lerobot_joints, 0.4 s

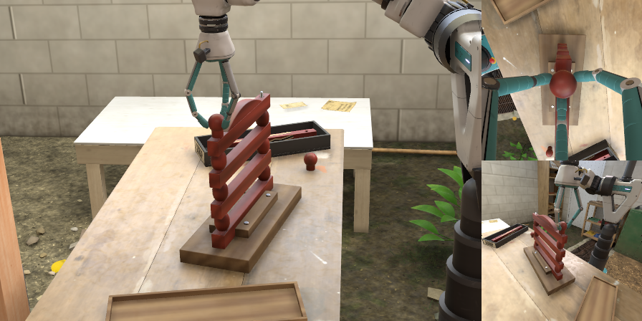R joints 123 33 -107 105 113 -84 117, 568 -101 1051, 0 0 -100, 65 -76 1, 30, tips 0 -21 198, 21 12 199, -17 10 199. Torso joints 322. Base. Camera 494 1457 1612, 2 -92 -39, -100 0 -4
{"j1.pos": 123.0, "j2.pos": 33.0, "j3.pos": -107.1, "j4.pos": 105.3, "j5.pos": 113.2, "j6.pos": -84.1, "j7.pos": 116.8, "grip.pos": 17, "thumb_x.pos": 0.0, "thumb_y.pos": -20.9, "thumb_z.pos": 198.1, "index_x.pos": 21.4, "index_y.pos": 12.3, "index_z.pos": 199.3, "middle_x.pos": -16.6, "middle_y.pos": 9.5, "middle_z.pos": 198.7, "t1.pos": 321.7, "forward.pos": 0.0, "left.pos": 0.0, "turn_left.pos": 0.0}

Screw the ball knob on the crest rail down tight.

{"j1.pos": 124.9, "j2.pos": 32.0, "j3.pos": -109.6, "j4.pos": 104.7, "j5.pos": 114.9, "j6.pos": -82.4, "j7.pos": 134.8, "grip.pos": 23, "thumb_x.pos": 0.0, "thumb_y.pos": 15.8, "thumb_z.pos": 183.2, "index_x.pos": -25.7, "index_y.pos": -17.7, "index_z.pos": 173.4, "middle_x.pos": 30.1, "middle_y.pos": -14.5, "middle_z.pos": 172.7, "t1.pos": 321.7, "forward.pos": 0.0, "left.pos": 0.0, "turn_left.pos": 0.0}
